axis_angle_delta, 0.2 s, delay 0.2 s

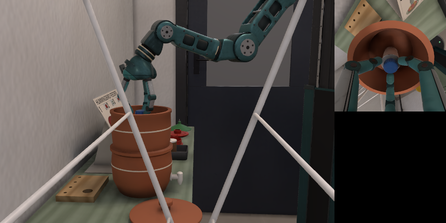R 622 3 252, 0 0 -100, -99 13 0, 41, tips 0 -29 152, 25 15 153, -25 14 153. Base. Camera 857 1001 418, -30 -94 -17, -95 31 -1

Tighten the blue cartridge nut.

position: -0.1 0.0 -0.1; rotation: 0.54 0.35 -0.76 0.3; thumb: 0.0 0.0 0.0; index: 0.0 0.0 0.0; middle: 0.0 -0.1 0.0
base: 0.0 0.0 0.0
